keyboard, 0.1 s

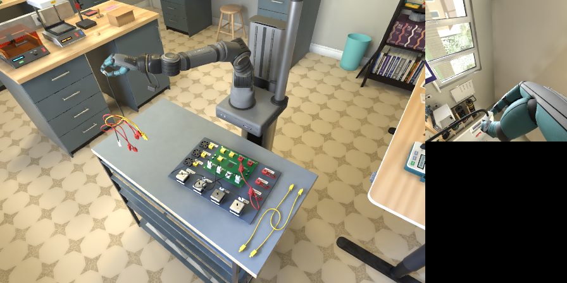R -379 451 758, -87 48 10, -48 -85 -22, 6, tips 14 26 104, 13 50 105, 5 38 53. Base. Camera 1758, -4 73 68, 100 5 0

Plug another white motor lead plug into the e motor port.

> x6
